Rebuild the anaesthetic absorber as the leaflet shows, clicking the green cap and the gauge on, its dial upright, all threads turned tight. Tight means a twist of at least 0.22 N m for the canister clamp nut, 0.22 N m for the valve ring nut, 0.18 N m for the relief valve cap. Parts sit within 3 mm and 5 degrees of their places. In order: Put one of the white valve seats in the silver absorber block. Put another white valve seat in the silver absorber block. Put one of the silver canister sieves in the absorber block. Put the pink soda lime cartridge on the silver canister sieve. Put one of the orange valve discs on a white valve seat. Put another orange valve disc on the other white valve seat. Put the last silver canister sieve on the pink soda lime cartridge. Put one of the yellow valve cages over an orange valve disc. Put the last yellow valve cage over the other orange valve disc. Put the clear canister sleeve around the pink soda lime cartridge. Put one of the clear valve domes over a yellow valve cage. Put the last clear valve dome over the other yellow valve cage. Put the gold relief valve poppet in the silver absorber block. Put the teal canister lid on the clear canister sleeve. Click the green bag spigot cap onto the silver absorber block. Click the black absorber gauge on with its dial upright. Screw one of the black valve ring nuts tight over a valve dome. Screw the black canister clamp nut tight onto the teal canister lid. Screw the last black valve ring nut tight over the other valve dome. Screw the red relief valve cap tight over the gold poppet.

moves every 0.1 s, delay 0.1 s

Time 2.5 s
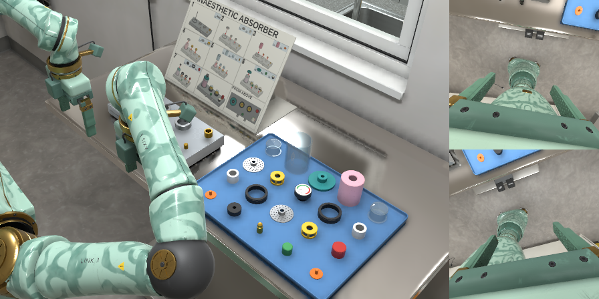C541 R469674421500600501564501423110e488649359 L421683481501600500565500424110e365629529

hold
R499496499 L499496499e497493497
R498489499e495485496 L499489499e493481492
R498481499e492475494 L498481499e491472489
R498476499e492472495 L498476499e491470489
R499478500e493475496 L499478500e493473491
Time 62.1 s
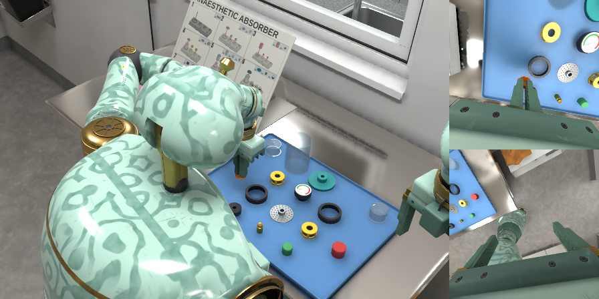C541 R582662372500600501555501416110e584634306 L510729494502600500571499429005e437668515

L469495545
L469495545
L470495545
L470495545
L470496546501500501500
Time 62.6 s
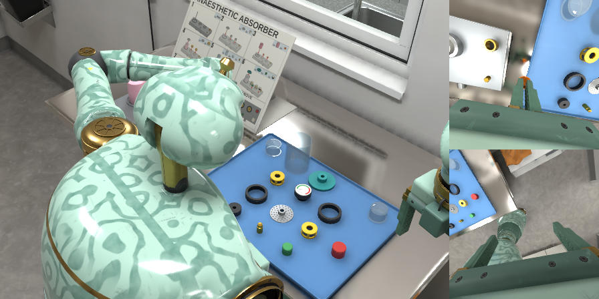C541 R582662372500600501555501416110e584634306 L494726519502600500571499429005e419666510

L470497545
L470498544
L471501543
L475504538
L482508527
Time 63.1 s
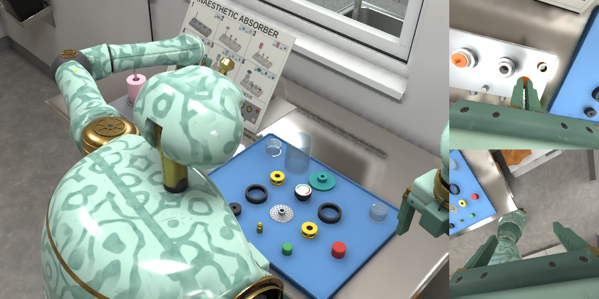C541 R582662372500600501555501416110e584634306 L477726544501600500571499429005e414666507

L490509515
L497505505
hold
L500500500
hold
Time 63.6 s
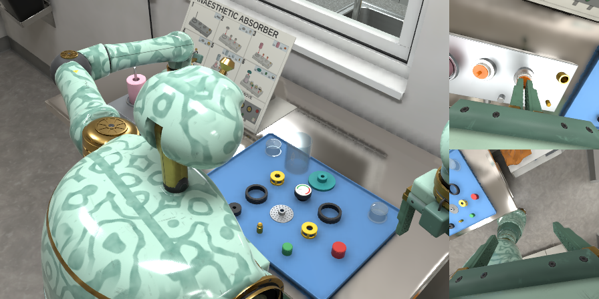C541 R582662372500600501555501416110e584634306 L474728550501600500571500429005e414666507

hold
L500502499
L500503499
L500504499
L500505500
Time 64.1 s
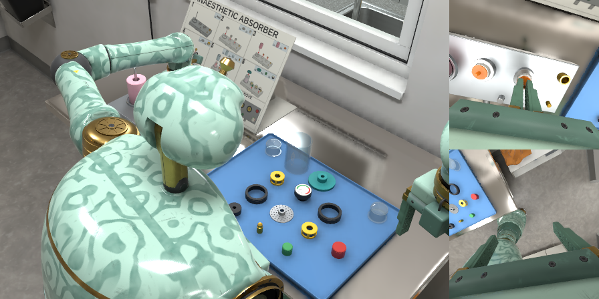C541 R582662372500600501555501416110e584634306 L474730550501600500571500429005e414667507

hold
L500500500
hold
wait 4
L500500499500500500515
hold
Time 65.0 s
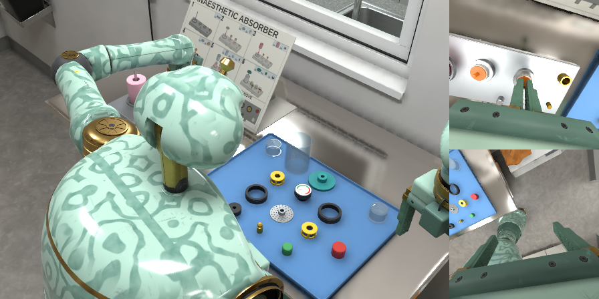C541 R582662372500600501555501416110e584634306 L474730549501600500571500429007e414667507

hold
L500499500
L500498500
L500490500
L500481499500500500515
L510482487
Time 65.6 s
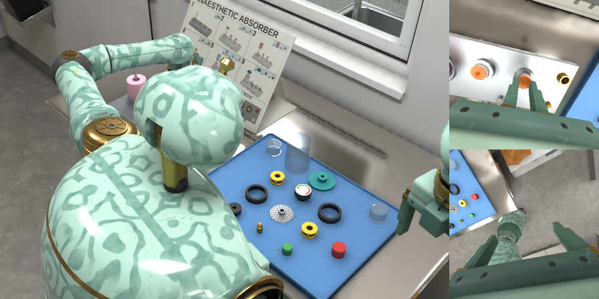C541 R582662372500600501555501416110e584634306 L474727550501600500571500429020e414666507

L523488472
L531495464
L533501461
L534504460
L533505460
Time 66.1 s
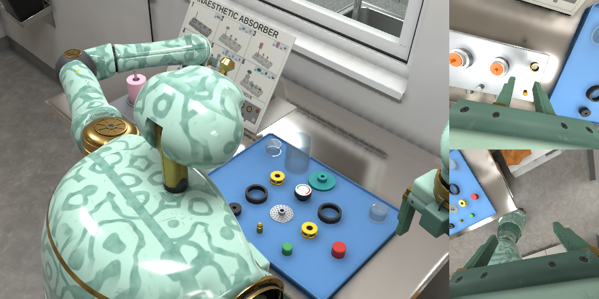C541 R582662372500600501555501416110e584634306 L488724533500600501571500429035e419667510

L533506460
L533507460
L534507460e530503508
L533506461e533500508
L533505461e537503506
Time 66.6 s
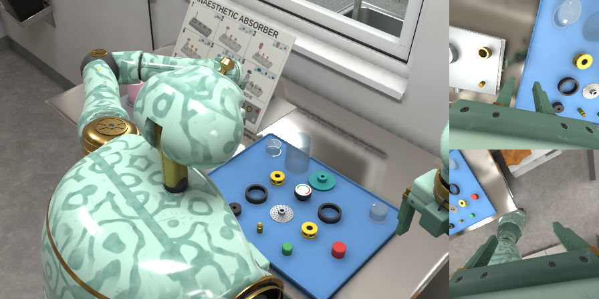C541 R582662372500600501555501416110e584634306 L507727511500600501571500429035e435668514

L533506460e540506504
L533506460e541504502
L532507461
L533507461
L533508461
